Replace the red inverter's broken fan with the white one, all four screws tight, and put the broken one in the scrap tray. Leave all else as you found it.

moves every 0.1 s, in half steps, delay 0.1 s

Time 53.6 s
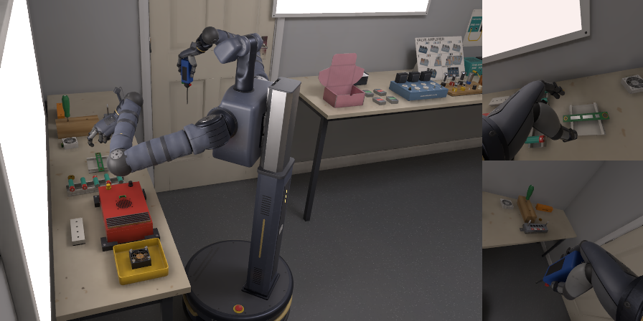C531 R456682745497600504414495551036t516517624i521567626m504567626r488555620l472560609e529663788 L379727660479594527580500560079t515501625i524406625m506406626r490460566l479460559e412708586

B500500454
B500500463
R498496496 L500500496 B500500472
B500500481
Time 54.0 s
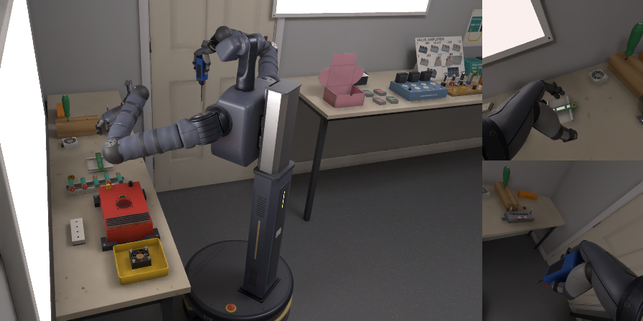C531 R471682755497600504423495563036t516517624i521567626m504567626r488555620l472560609e550663786 L382727682484594530588500547079t515501625i524406625m506406626r490460566l479460559e404708604

B500500492
R498498498t501541486r500498499 L500500496
hold
hold
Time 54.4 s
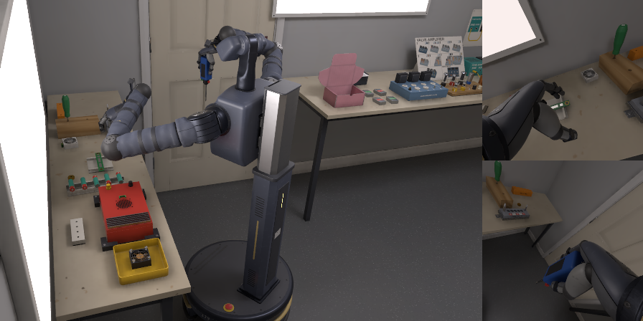C531 R475682756497600504425495566036t516517624i521567626m504567626r488555620l472560609e554663785 L383727687485594531590500544079t515501625i524406625m506406626r490460566l479460559e403708608

hold
R502498500
hold
hold
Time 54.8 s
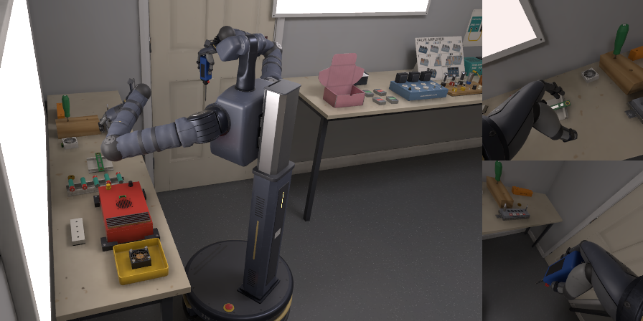C531 R474682756498600504425495566036t516517624i521567626m504567626r487554620l472560609e554663785 L383727686485594531590500544079t515501625i524406625m506406626r490460566l479460559e403708608

L468502507e494478494
L432506514e492470498
L408508519e494480506
L397510523
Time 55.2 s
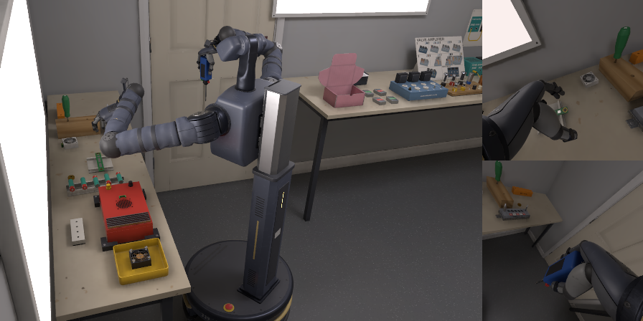C531 R475682756497600504425495566036t516517624i521567626m504567626r487554620l472560609e554663785 L373728689485594531590500544079t515501625i524406625m506406626r490460566l479460559e402704607

L393510525
L393510525
L393508525
L395512523
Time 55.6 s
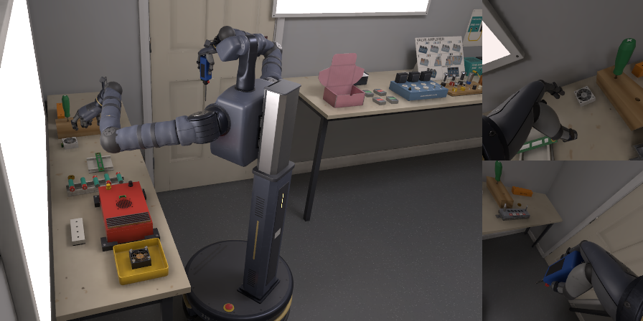C531 R474682756497600504425495566036t516517624i521567626m504567626r487554620l472560609e554663785 L350730694485594531590500544079t515501625i524406625m506406626r490460566l479460559e401703613

L405526521
L418542518
L446550514
L474546507
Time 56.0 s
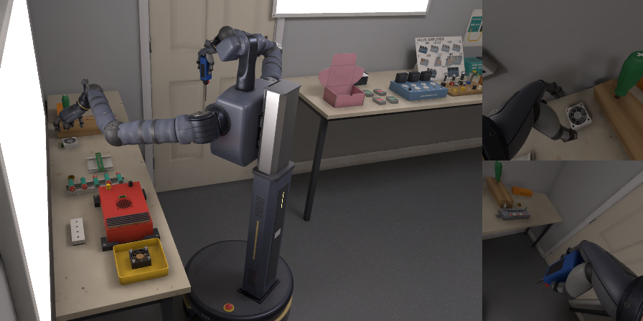C531 R474682756498600504425495566036t516517624i521567626m504567626r487554620l472560609e554663785 L330737699485594531590499544079t515501625i524406625m506406626r490460566l479460559e402702625

L492528500
hold
L500500500
hold
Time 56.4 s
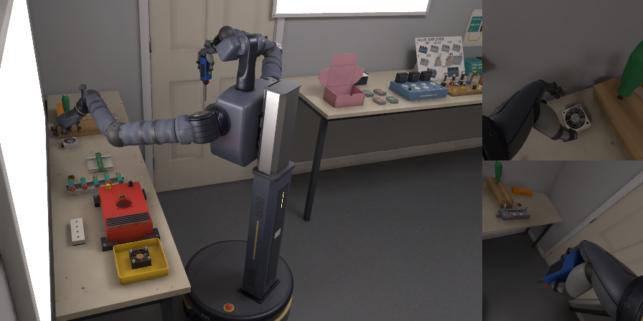C531 R474682756498600504425495566036t516517624i521567626m504567626r487554620l472560609e554663785 L328742699485594531590500544079t515501625i524406625m506406626r490460566l479460559e403704628

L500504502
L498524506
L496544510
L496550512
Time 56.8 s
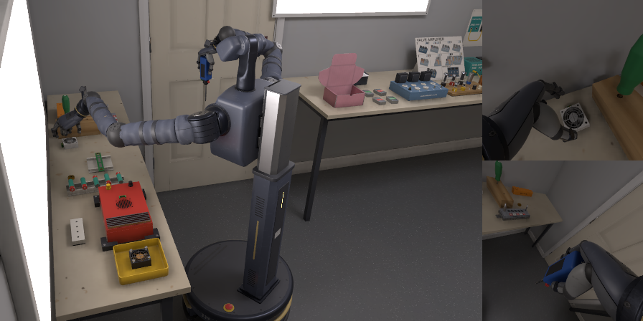C531 R474682756498600504425495566036t516517624i521567626m504567626r487554620l472560609e554663785 L328746700485594531590500544079t515501625i524406625m506406626r490460566l479460559e403705629

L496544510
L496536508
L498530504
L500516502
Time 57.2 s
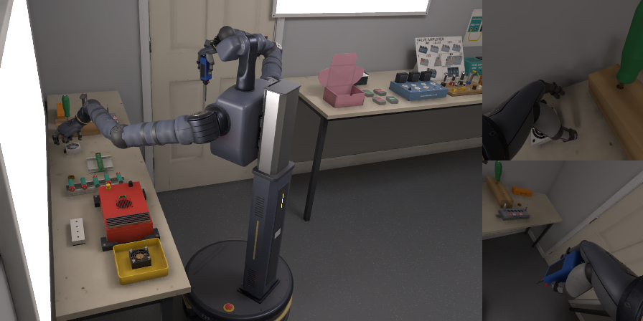C531 R474682756498600504425495566036t516517624i521567626m504567626r487554620l472560609e554663785 L327755703485594531590500544079t515501625i524406625m506406626r490460566l479460559e405709633

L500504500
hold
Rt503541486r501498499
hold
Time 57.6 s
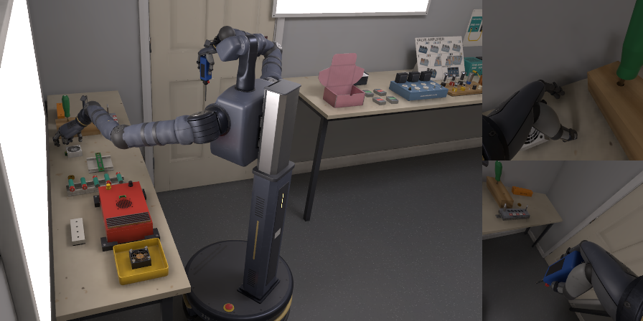C531 R474682756498600504425495566036t516517624i521567626m504567626r487554620l472560609e554663785 L327757703485594531590500544079t515501625i524406625m506406626r490460566l479460559e405710634

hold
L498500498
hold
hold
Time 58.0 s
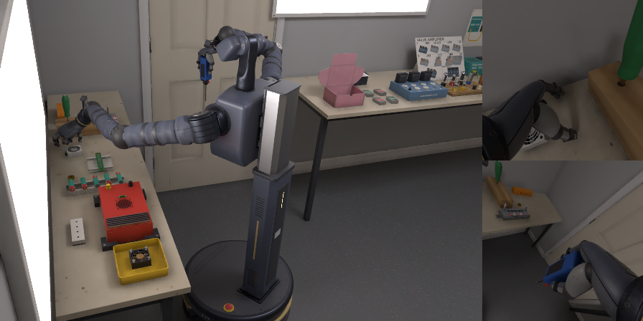C531 R474682756498600504425495566036t516517624i521567626m504567626r488554620l472560609e554663785 L327757703485594531590500544079t515501625i524406625m506406626r490460566l479460559e405710634

hold
L504474492
L508448484e487478468
L517444464
L530456443500500498500
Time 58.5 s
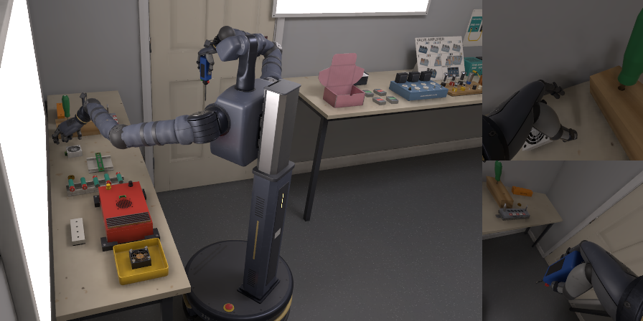C531 R474682756498600504425495566036t516517624i521567626m504567626r488554620l472560609e554663785 L327751701484594531590500544079t515501625i524406625m506406626r490460566l479460559e404708630

L538478433500502498500
L538496433
L530502445500502498500
L523502461500502498500
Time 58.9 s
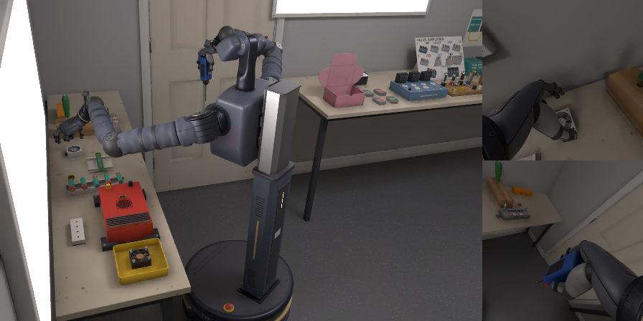C531 R474682756498600504425495566036t516517624i521567626m504567626r488554620l472560609e554663785 L335745688485594531590500544079t515501625i524406625m506406626r490460566l479460559e402708612

L513502482
L504500494
hold
hold
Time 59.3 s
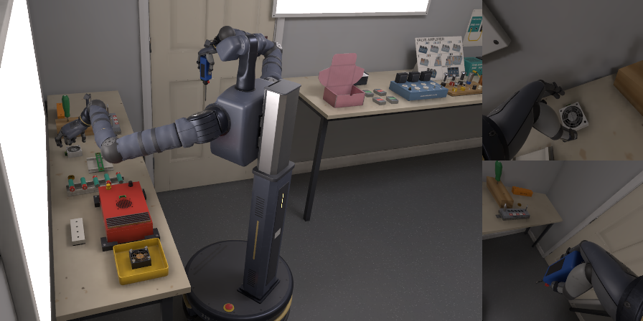C531 R474682756498600504425495566036t516517624i521567626m504567626r488554620l472560609e554663785 L338746683486594531590499543079t515501625i524406625m506406626r490460566l479460559e403709606

L498518504
L496536506500502500500
L496540508e502508506
L496532506
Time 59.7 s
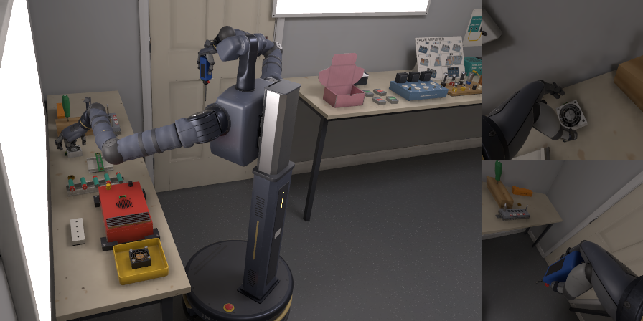C531 R474682756498600504425495566036t516517624i521567626m504567626r488554620l472560609e554663785 L337751683486594531591499542079t515501625i524406625m506406626r490460566l479460559e404711606

L498526504
L500524504
L500514502
hold
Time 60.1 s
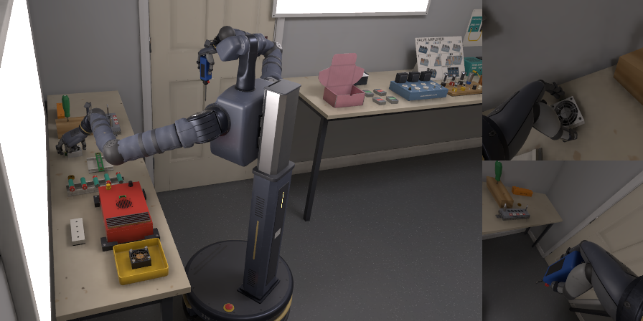C531 R474682756498600504425495566036t516517624i521567626m504567626r488554620l472560609e554663785 L337757685486594531591499542079t515501625i524406625m506406626r490460566l479460559e404712608

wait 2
L500500500t500493500i500508500m500508500
Lt500489500i500512500m500511500
Lt500489500i500512500m500512500
Lt500490500i500505500m500501500
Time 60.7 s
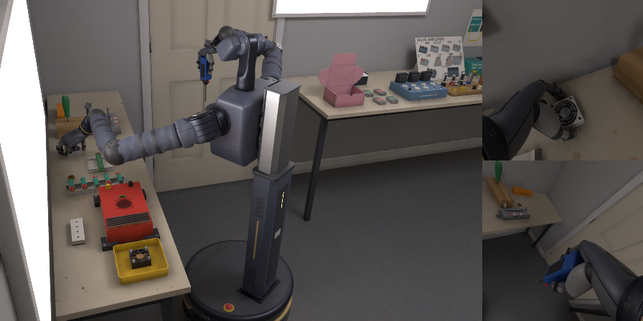C531 R474682756498600504425495566036t516517624i521567626m504567626r488554620l472560609e554663785 L337757685486594531591499542068t515495625i524413626m506412626r490460566l479460559e404712608

Lt500501500i499500500m500501499
Lt500495500i499501500m500504499r500500499
Lt500491500i499505500m500509499r500500497l500500497
Lt501485500i500507500m500509499
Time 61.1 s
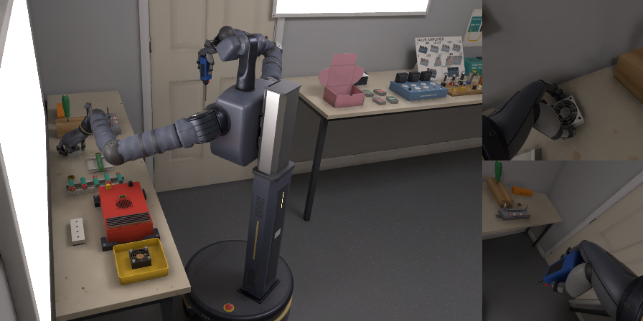C531 R474682756498600504425495566036t516517624i521567626m504567626r488554620l472560609e554663785 L337757685486594531591499542064t515494625i524417625m506413625r490459566l479460559e404712608

L500488500r500500497
L500468500t500485499m500510499r500500497l501500498
L502448500500504500500t500485499l501499498
L504432500500512500500m500511498r500500497l501499498
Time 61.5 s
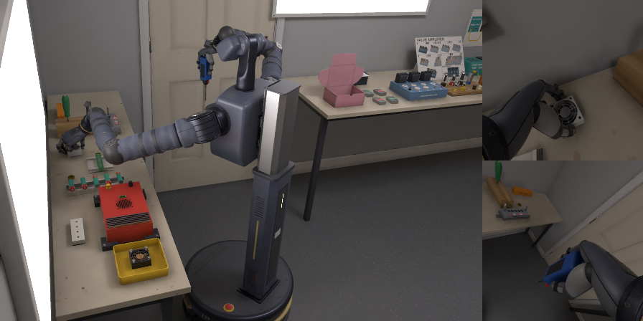C531 R474682756498600504425495566036t516517624i521567626m504567626r488554620l472560609e554663785 L336754685486594531591499542060t516492625i524421626m506413626r490460562l479460556e404711608

L506430500500522500500m500512498r500500497l500500498
L510444500500532500500
L510456502500536500500r500499497l500500498
L510460502500536500500e499476470
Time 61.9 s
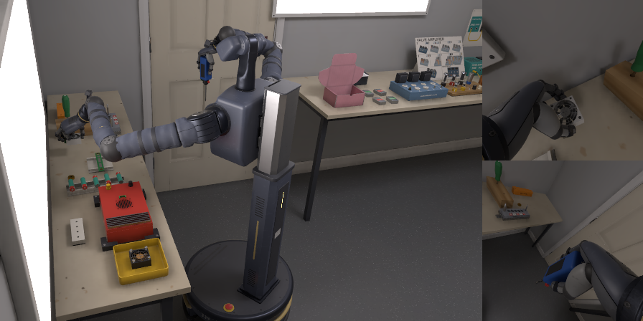C531 R474682756498600504425495566036t516517624i521567626m504567626r488554620l472560609e554663785 L338740685491594533596500527060t516492625i524421626m506413626r491460559l479460554e403707604

L510460504500536500500
L512460504502538500500t499486499r499499499l500499499
L518466503502538500500
L522472503500536500500
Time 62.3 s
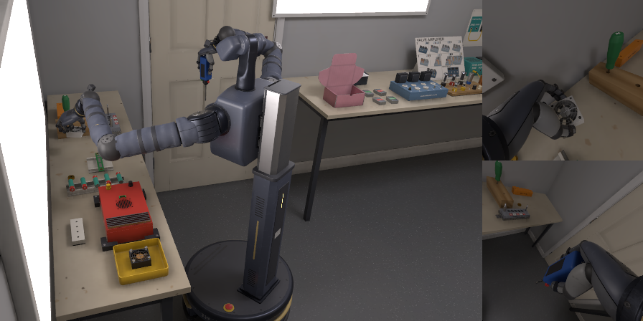C531 R474682756498600504425495566036t516517624i521567626m504567626r488554620l472560609e554663785 L341732686501594534600500499060t516492625i524421626m506413626r490459557l479459552e402702598

L526480507500536500500r500499499l500499499
L530486509500536500500
L534492509500536500500
L538496511500538500500
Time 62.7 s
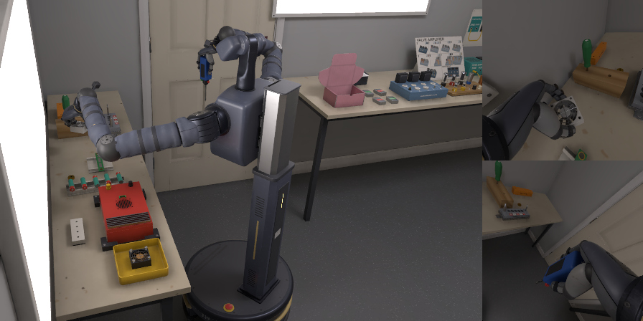C531 R474682756498600504425495566036t516517624i521567626m504567626r488554620l472560609e554663785 L347727687510594532596500471060t515492625i524421626m506413626r490458556l478458551e403701595

L538500511500538500500
L538500511502536500500
L540500511502536498500
L540500511500536498500
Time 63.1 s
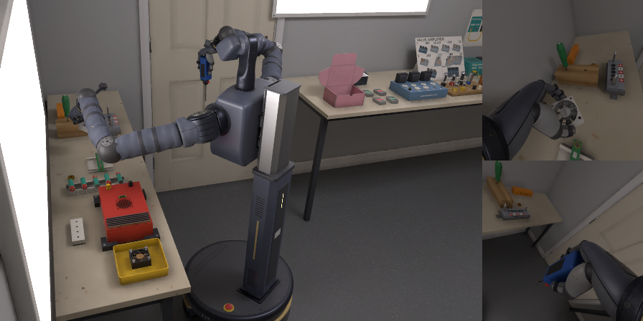C531 R474682756498600504425495566036t516517624i521567626m504567626r488554620l472560609e554663785 L356727690518594529584500445060t515492625i524421626m506413626r490457556l478458551e403702593

L540498511500536500500
L540498511500536500500e498498504
L540498511500538500500e496496508
L540498513500538500500
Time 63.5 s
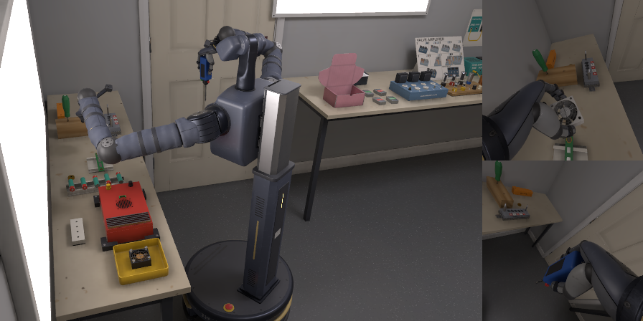C531 R474682756498600504425495566036t516517624i521567626m504567626r488554620l472560609e554663785 L365727692526594522565500424060t515492625i524421626m506413626r490457556l478458551e403702593

L540500513500536500500
L540500513500536500500
L540500511500536498500
L540498511500536498500
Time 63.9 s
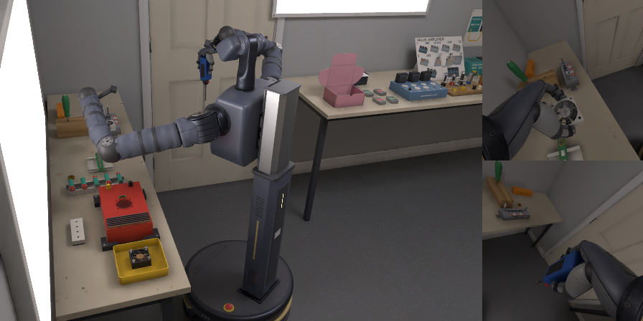C531 R474682756498600504425495566036t516517624i521567626m504567626r488554620l472560609e554663785 L374727694531594514541500409060t515492625i524421626m506413626r490457556l478458551e403703597

L540498513500536500500
L540498513500536500500
L542500513500538500500
L542500513500538500500
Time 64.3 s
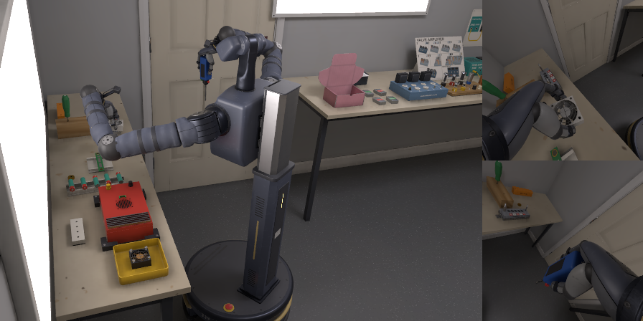C531 R474682756498600504425495566036t516517624i521567626m504567626r488554620l472560609e554663785 L383727697534594505514500401060t515492625i524421626m506413626r490457556l478458551e402704602

L542500511500536500500
L542498511500536500500
L542498513500536500500
L540498513500536500500
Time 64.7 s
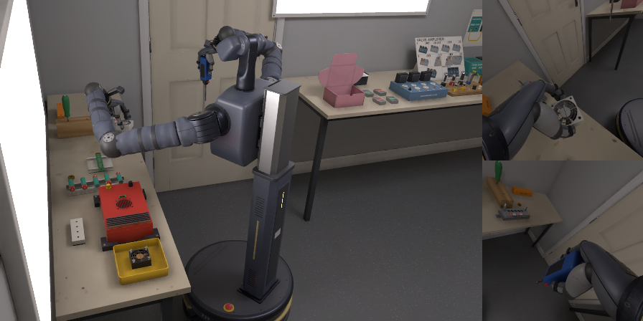C531 R474682756498600504425495566036t516517624i521567626m504567626r488554620l472560609e554663785 L393727699534594495485500401060t515492625i524421626m506413626r490457556l478458551e402705609

L540500513500536500500
L540498513500536498500e499494536
L536498509500530500500
L526498507500522500500
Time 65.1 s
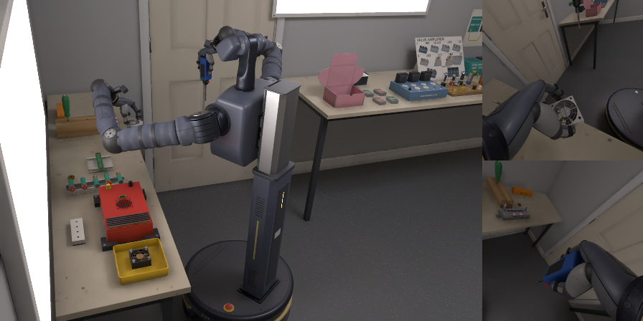C531 R474682756498600504425495566036t516517624i521567626m504567626r488554620l472560609e554663785 L402727701531594486458500409060t515492625i524421626m506413626r490457556l478458551e402705617

L516498504500514500500
hold
hold
hold
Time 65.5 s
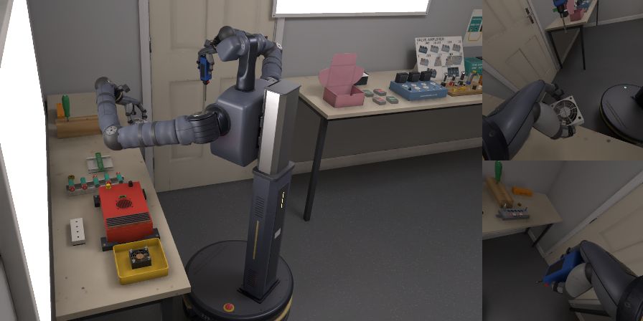C531 R474682756498600504425495566036t516517624i521567626m504567626r488554620l472560609e554663785 L406727702529594482448500415060t515492625i524421626m506413626r490457556l478458551e402704621

B500500502
B500500509
B500500520
B500500531
R498498496 L498500496 B500500541
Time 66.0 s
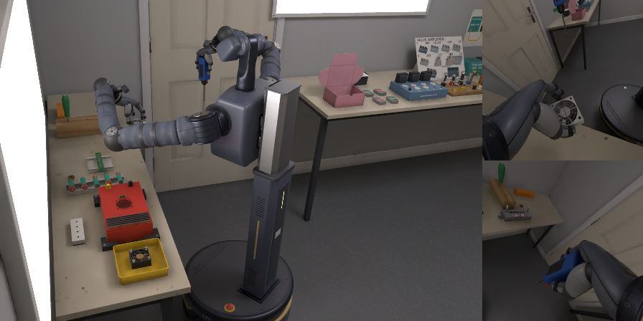C531 R472682755497600504423495564036t516517624i521567626m504567626r488554620l472560609e550663786 L404727699530594483451500413060t515492625i524421626m506413626r490457556l478458551e403704617

R498498496 L500500496 B500500549
B500500556
R500496498 B500500563
R500496498 L500498498 B500500569
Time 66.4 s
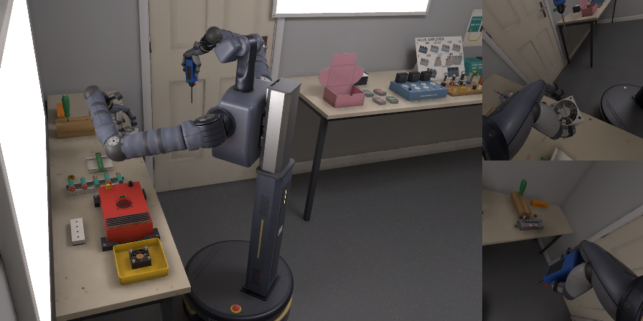C531 R457682745497600504414495552036t516517624i521567626m504567626r488554620l472560609e530663787 L398727680532594488464500407060t515492625i524421626m506413626r490457556l478458551e409704599

B500500573
B500500576
B500500578
B500500578
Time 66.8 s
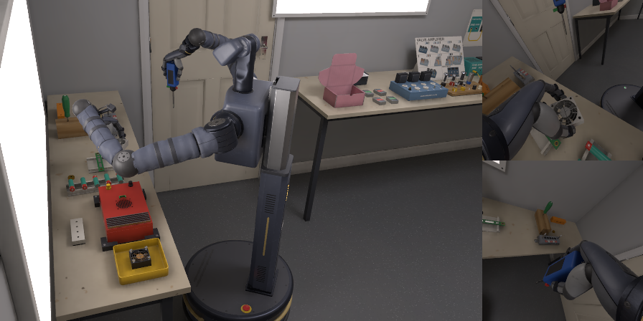C531 R437682727496600503405495531036t516517624i521567626m504567626r488554620l472560609e499663784 L395727650534594495486500401060t515492625i524421626m506413626r490457556l478458551e423704574

L502500498 B500500577
B500500574
B500500571
B500500565
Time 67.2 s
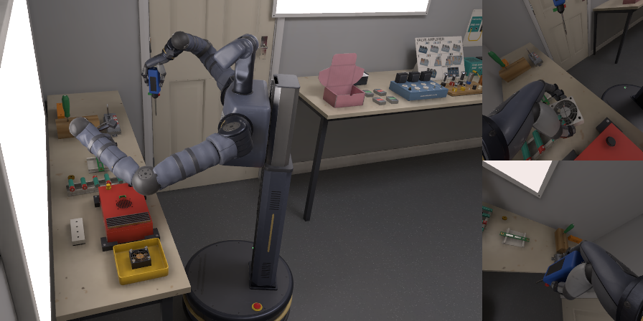C531 R421682703496600502400495508036t516517624i521567626m504567626r488554620l472560609e468663773 L398727618534594503510500400060t515492625i524421626m506413626r490457556l478458551e444705551

L500498502 B500500559
B500500552
B500500544
L502498502 B500500534
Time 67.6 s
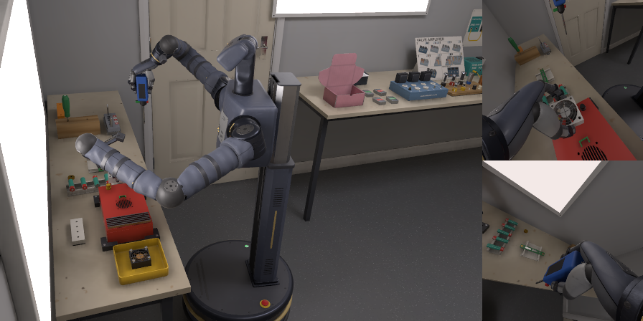C531 R413682682495600501401495489036t516517624i521567626m504567626r488554620l472560609e446663760 L406727595533594510528500404060t515492625i524421626m506413626r490457556l478458551e464705537

B500500524
R502498504 L500498502 B500500514
L498498504
hold
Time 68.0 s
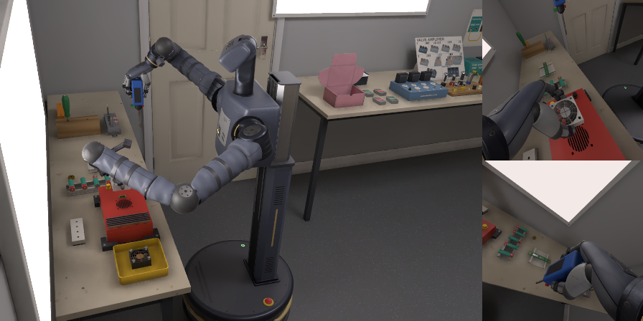C531 R411682672495600501402495481036t516517624i521567626m504567626r488554620l472560609e437663753 L411727585532594512536500407060t515492625i524421626m506413626r490457556l478458551e473705532

hold
hold
L502500498
hold
